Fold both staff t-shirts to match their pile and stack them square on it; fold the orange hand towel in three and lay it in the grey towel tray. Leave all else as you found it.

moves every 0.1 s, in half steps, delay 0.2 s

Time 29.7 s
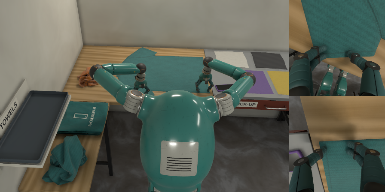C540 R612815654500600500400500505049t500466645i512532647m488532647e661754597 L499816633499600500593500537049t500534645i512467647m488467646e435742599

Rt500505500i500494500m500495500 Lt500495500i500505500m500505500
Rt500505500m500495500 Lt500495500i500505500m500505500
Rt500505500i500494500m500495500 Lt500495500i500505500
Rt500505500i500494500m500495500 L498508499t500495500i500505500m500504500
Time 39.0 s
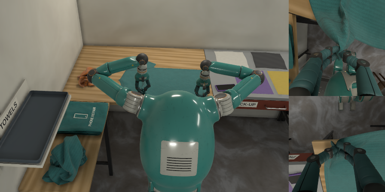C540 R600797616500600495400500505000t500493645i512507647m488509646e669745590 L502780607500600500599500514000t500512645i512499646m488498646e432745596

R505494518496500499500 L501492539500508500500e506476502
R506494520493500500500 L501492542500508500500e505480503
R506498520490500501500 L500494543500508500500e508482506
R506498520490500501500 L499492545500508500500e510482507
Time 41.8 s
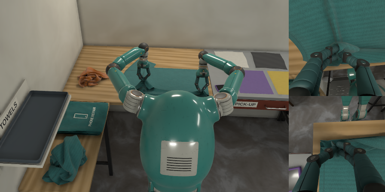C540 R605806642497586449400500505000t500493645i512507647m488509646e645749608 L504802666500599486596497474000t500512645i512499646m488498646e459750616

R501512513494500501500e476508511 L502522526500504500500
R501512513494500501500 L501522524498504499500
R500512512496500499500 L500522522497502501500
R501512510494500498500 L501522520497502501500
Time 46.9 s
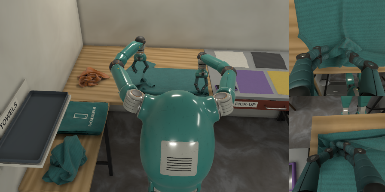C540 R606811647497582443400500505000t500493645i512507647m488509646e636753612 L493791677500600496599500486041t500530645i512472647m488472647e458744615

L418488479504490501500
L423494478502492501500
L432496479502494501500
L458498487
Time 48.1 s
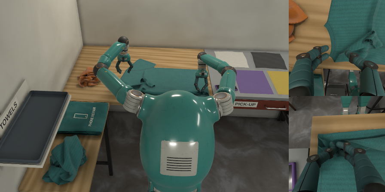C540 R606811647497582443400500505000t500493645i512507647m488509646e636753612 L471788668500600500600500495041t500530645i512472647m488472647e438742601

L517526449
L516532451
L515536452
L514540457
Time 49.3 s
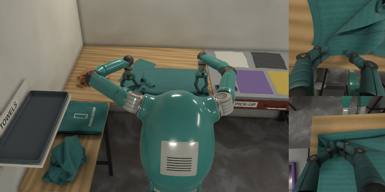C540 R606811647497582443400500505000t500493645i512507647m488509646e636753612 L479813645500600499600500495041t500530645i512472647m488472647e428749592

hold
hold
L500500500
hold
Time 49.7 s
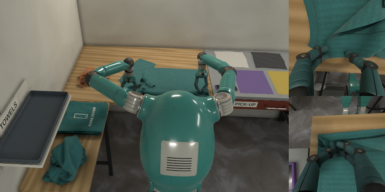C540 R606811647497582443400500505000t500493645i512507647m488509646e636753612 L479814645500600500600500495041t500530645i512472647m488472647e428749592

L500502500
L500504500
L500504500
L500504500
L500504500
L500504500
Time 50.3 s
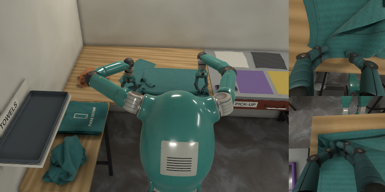C540 R606811647497582443400500505000t500493645i512507647m488509646e636753612 L480814645500600500600500495041t500530645i512472647m488472647e428749592

L500504500
L500504500
L500504500
L500504500
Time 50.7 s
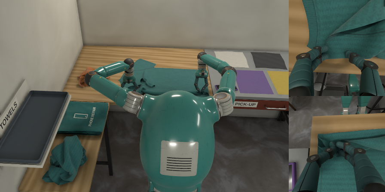C540 R606811647497582443400500505000t500493645i512507647m488509646e636753612 L480815645500600500600500495041t500530645i512472647m488472647e428749592

hold
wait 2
L497502501t500499500
L493502500
L487502501
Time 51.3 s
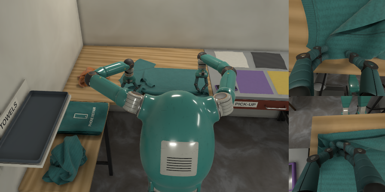C540 R606811647497582443400500505000t500493645i512507647m488509646e636753612 L480816645500600499600500495040t500530645i512472647m488472647e428749592

L486504503
L486504503
L484502502
L482502502
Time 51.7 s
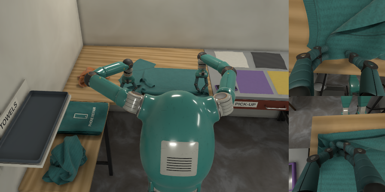C540 R606811647497582443400500505000t500493645i512507647m488509646e636753612 L477816646500600500600500495039t500529645i512473647m488473646e427749591

L482504502
L482504502
L483502503i500499499
L484504502m500499501
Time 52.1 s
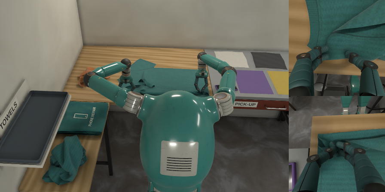C540 R606811647497582443400500505000t500493645i512507647m488509646e636753612 L473816646500600500600500495039t500529645i512473647m488473646e426748589

L484504502
L484502502i500498500
L487504501i500499501m500498501
L492504502m500497501
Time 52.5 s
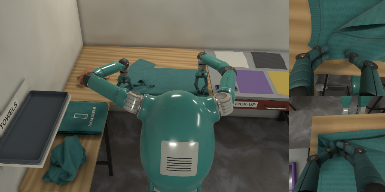C540 R606811647497582443400500505000t500493645i512507647m488509646e636753612 L471816646500600500600500495039t500529645i512472646m488474646e425748588

Li500500501
hold
Lm500496500
hold
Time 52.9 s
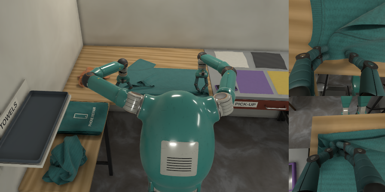C540 R606811647497582443400500505000t500493645i512507647m488509646e636753612 L469816647500600500600500495039t500529645i512472647m488472646e425748587

Lm500495500
Lm500496501
L500498500
L500484500
L502472501
L504464501m500501500
L507464500
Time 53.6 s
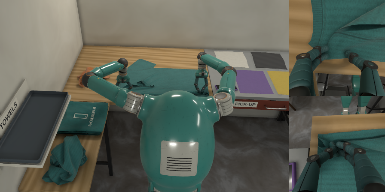C540 R606811647497582443400500505000t500493645i512507647m488509646e636753612 L469814647500600500600500495041t500529645i512472647m488470647e425747587

L509468501m500502499
L511476502
L514486504m500501500
R500498500 L519492503
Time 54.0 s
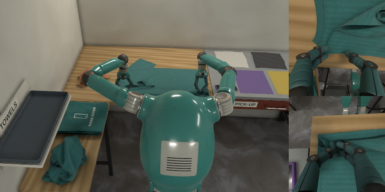C540 R606811647497582443400500505000t500493645i512507647m488509646e636753612 L471806647500600500600500495040t500529645i512472647m488471646e425745588

L527496503
L536498504
L543498507
R501500503 L551498507
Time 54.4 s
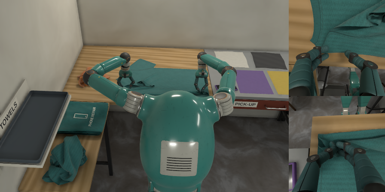C540 R606810647497582443400500505000t500493645i512507647m488509646e636753612 L477805648500600500600500495040t500529645i512472647m488471647e428746591

L557498509
L561498509
L562498512
L559500512e539502535
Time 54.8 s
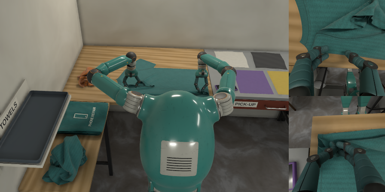C540 R606810647497582443400500505000t500493645i512507647m488509646e636753612 L487804649500600499600500495040t500529645i512472647m488471647e434748599

L553500514
L548500515
R499500502 L537502517
R501500503 L526508519
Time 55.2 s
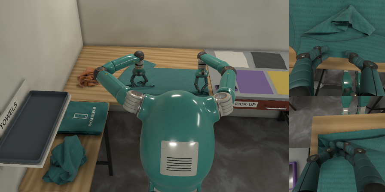C540 R606810647497582443400500505000t500493645i512507647m488509646e636753612 L500804652500600499600500495040t500529645i512472647m488471647e442749606

R501500503 L518524524
R501500503 L513536528
R499500504 L507538533503500499500
R501500506 L505530537
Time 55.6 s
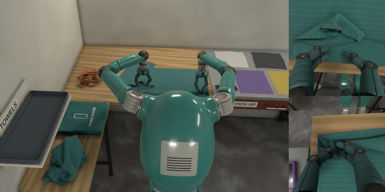C540 R606810648497582443400500505000t500493645i512507647m488509646e635753612 L504808657500600499600500495040t500529645i512472647m488471647e448752609

R500500507 L502516540507500500500
R502500511 L502506544512500500500
R503502514503500499500 L500500548513500499500
R502502516 L500500548513500499500
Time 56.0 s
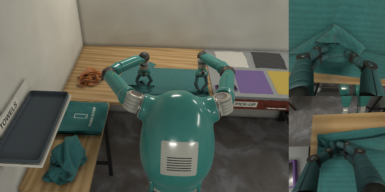C540 R606810650497582443400500505000t500493645i512507647m488509646e633753613 L505813666500600504600500495040t500529645i512472647m488471647e452754612

R502502516503500499500 L500498548512500500500
R503502514503500499500 L500500548510500499500
R502502511503500499500 L501500546510500499500
R502502511504500501500 L500500543512500500500
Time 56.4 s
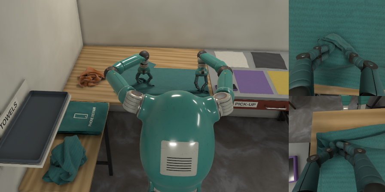C540 R606811653497583445400500505000t500493645i512507647m488509646e630753614 L505813677500599512600500495040t500529645i512472647m488471647e455755614

R502500511506500499500 L499500542513500499500
R502500508506500499500 L500500540511500498500
R500502507506500499500 L501500539510500499500
R503502507 L500498536509500501500
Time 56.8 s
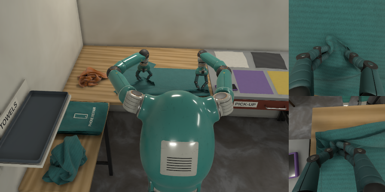C540 R607811655498585448400500505000t500493645i512507647m488509646e629753614 L505813686501598520600500495040t500529645i512472647m488471647e459755615

R503502507504500501500 L500498533509500501500
R500502507504500501500 L500498533508500498500
R501502506504500501500 L499500531508500498500
R501502506503500499500 L499500531507500500500
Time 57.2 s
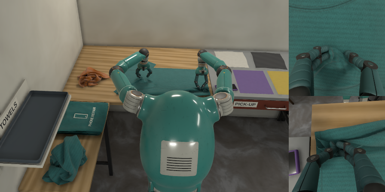C540 R607811656497587450400500505000t500493645i512507647m488509646e629753614 L505813693501597525600500495040t500529645i512472647m488471647e462756617

R502500504503500499500 L498500528507500500500
R501500503503500499500 L500498522507500500500
L500498512
hold
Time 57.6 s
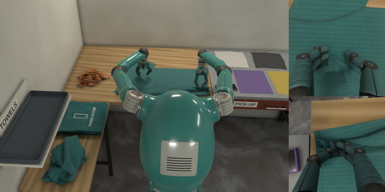C540 R607811657498588452400500505000t500493645i512507647m488509646e630753614 L505812700501595531600500495040t500529645i512472647m488471647e465756618

hold
R498502492 L502498501
R498502482497500501500 L502494501497500501500
R497500476494500501500 L501492498496500499500
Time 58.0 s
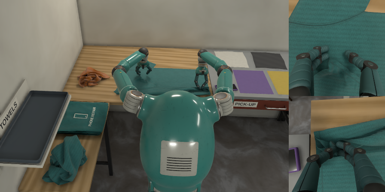C540 R607811657498588453400500505000t500493645i512507647m488509646e631752614 L505812700501595531600500495040t500529645i512472647m488471647e465756618

R498500474493500500500 L501490498496500499500
R498500474493500500500 L499488502496500499500
R498500474494500501500e518496495 L499484502496500499500
R498500477494500501500e515496495 L500484500494500501500
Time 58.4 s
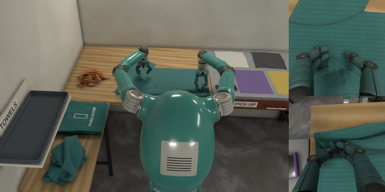C540 R607812652498586449400501505000t500493645i512507647m488509646e635753612 L505810700502596529600500495040t500529645i512472647m488471647e467754618

R498500482494500501500e509500497 L501482498494500501500
R498502484494502501500e507502497 L501480498494500501500
R497498486 L498476499493500500500
R499498487497500501500 L498476496493500500500
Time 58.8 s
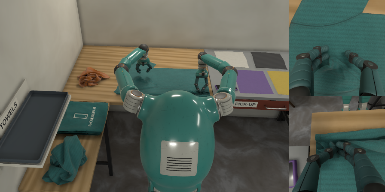C540 R606811647497584446400500505000t500493645i512507647m488509646e638752611 L505806700501597524600500495040t500529645i512472647m488471647e470752619

R498498489 L497474493493500500500
R498496492497500501500 L497472493493500500500
R500496493 L497474493493500500500
R499496494497500501500 L498474492494500501500
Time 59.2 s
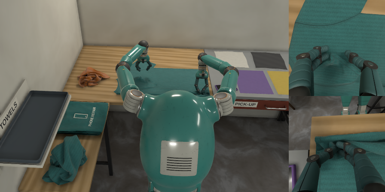C540 R606811645497583444400500505000t500493645i512507647m488509646e640752610 L504801699501598519600500495040t500529645i512472647m488471647e472749620

R501496496 L496476492494500501500
R499496497 L494476494494500501500
R500496500498500499500 L497480493
R500498500 L501488496497500501500
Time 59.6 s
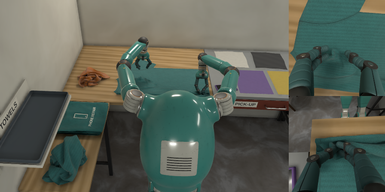C540 R606810644497582443400500505000t500493645i512507647m488509646e640752610 L503795697501599515600500495040t500529645i512472647m488471647e474745620

hold
hold
hold
hold
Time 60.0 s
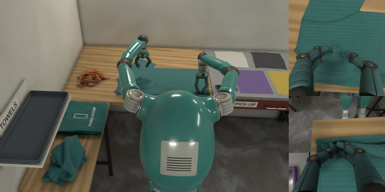C540 R606810644497582443400500505000t500493645i512507647m488509646e640752610 L503794697501599514600500495040t500529645i512472647m488471647e474745620

Rt500516490i500487492m500488493
Rt500495498i500506498m500506499
Rt500478500i500519499m500521500
Rt500475501i500522500m500524501
Rt500475501i500523501m500521501
Rt500488500i500514500m500510500
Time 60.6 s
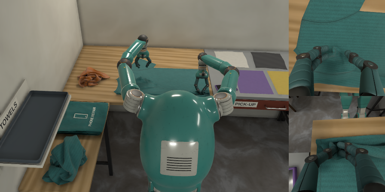C540 R606810644497582443400500505018t500483645i512516646m488519646e640752610 L503794697501599514600500495040t500529645i512472647m488471647e474745620

Ri500507500
Ri500502500
hold
hold
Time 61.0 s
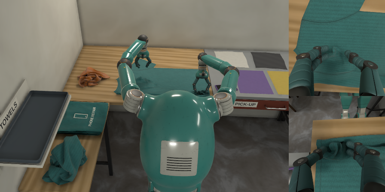C540 R606810644497582443400500505051t500465645i512533646m488533646e640752610 L503794697501599514600500495040t500529645i512472647m488471647e474745620

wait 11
R499486504507500500500
R501472510513500499500
R504464512517500499500
R504464512519500500500
R503464509523500498500
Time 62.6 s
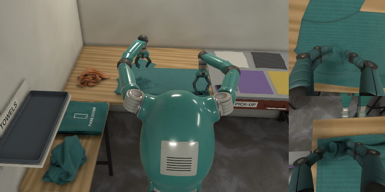C540 R606806645497585448400500505051t500465645i512533646m488533646e643748609 L503794697501599514600500495040t500529645i512472647m488471647e474745620

R504466505526500498500
R505468503529500500500
R507470504529500500500
R506472502527500499500e534468474
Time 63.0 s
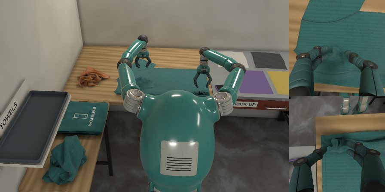C540 R607799647498593464400500505051t500465645i512533646m488533646e650742605 L503794697501599514600500495040t500529645i512472647m488471647e474745620

R504476501527500499500
R506480502527500499500
R507486500524500499500
R506490499522500500500
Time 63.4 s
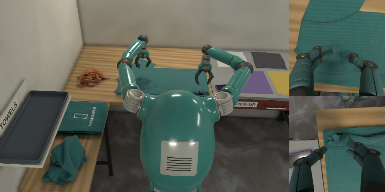C540 R608793649499599487400500505051t500465645i512533646m488533646e658737599 L503794697501599514600500495040t500529645i512472647m488471647e474744620

R504494498517500499500
R503498499510500499500
hold
hold
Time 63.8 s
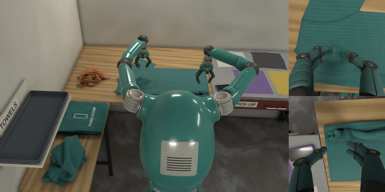C540 R609791649500600500400500505051t500465645i512533646m488533646e662735595 L503794697501599514600500495040t500529645i512472647m488471647e474744620

hold
R494502487
R490504475
R489506469
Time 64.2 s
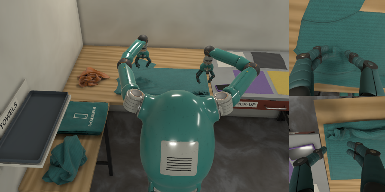C540 R609792647500600500400500505051t500465645i512533646m488533646e662735595 L503794697501599514600500495040t500529645i512472647m488471647e474744620

R489510469
R488512471
R485512471
R485514471
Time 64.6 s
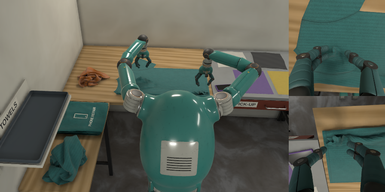C540 R607794641500600500400500505051t500465645i512533646m488533646e664736593 L503794697501599514600500495040t500529645i512472647m488471647e474744620

R487518472
R489522476
R489524481
R488526485
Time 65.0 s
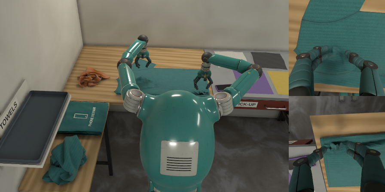C540 R604798635500600500400500505051t500465645i512533646m488533646e665737592 L503794697501599514600500495040t500529645i512472647m488471647e474744620

R488532490e497506505
R489542491
R490546493
R492536497
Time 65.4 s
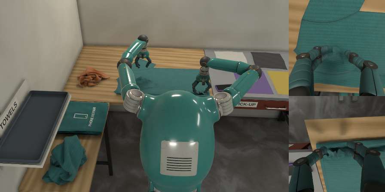C540 R601806633500600500400500505051t500465645i512533646m488533646e665739593 L503794697501599514600500495040t500529645i512472647m488471647e474745620

R496524502
R501512517
R504506534
R507504548
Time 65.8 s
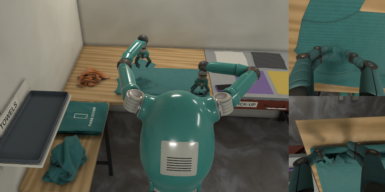C540 R600810634500600500400500505051t500465645i512533646m488533646e664742595 L503794697501599514600500495040t500529645i512472647m488471647e474745620

R509502556
R511502555
R512502551
R514504545
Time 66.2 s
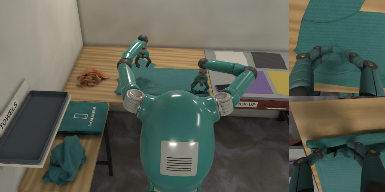C540 R603811647500600500400500505051t500465645i512533646m488533646e660744598 L503794697501599514600500495040t500529645i512472647m488471647e474745620

R516504544e485498512
R517502543
R517500543
R517502543
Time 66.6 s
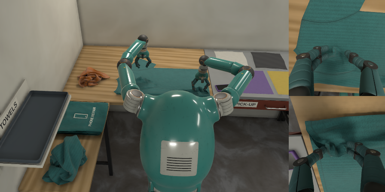C540 R605811655499600500400499505051t500465645i512533646m488533646e657744601 L503794697501599514600500495040t500529645i512472647m488471647e474745620

R519502544
R522502543
R522500543
R518500538501500498500
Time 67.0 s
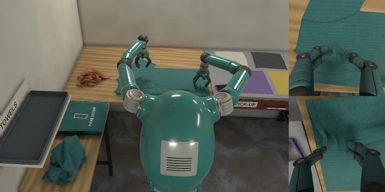C540 R610812665499600500400499505051t500465645i512533646m488533646e653746603 L503794697501599514600500495040t500529645i512472647m488471647e474745620

R513500530
R510496521
R505488515
R502480511
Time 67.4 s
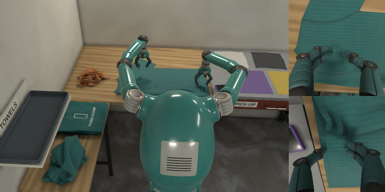C540 R613812671500600500400500505051t500465645i512533646m488533646e649747606 L503794697501599514600500495040t500529645i512472647m488471647e474745620

R502474508
R500468507
R501466506
R501462506
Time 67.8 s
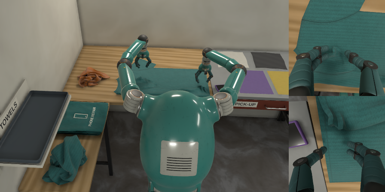C540 R613805673500600500400500505051t500465645i512533646m488533646e648745606 L503794697501599514600500495040t500529645i512472647m488471647e474745620

R501462503e494474501
R499462502e496476499
R501464503
R502480501
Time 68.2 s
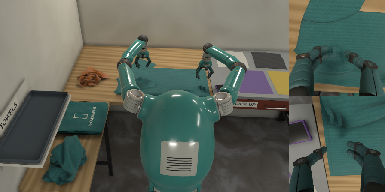C540 R613797673500600500400500505051t500465645i512533646m488533646e647740607 L503794697501599514600500495040t500529645i512472647m488471647e474745620

R500492500
hold
hold
hold
B507500500
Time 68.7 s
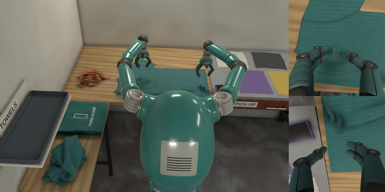C540 R613795673500600500400500505051t500465645i512533646m488533646e647739606 L503794697501599514600500495040t500529645i512472647m488471647e474745620

B519500498
B533500497
B545501496
B554501495
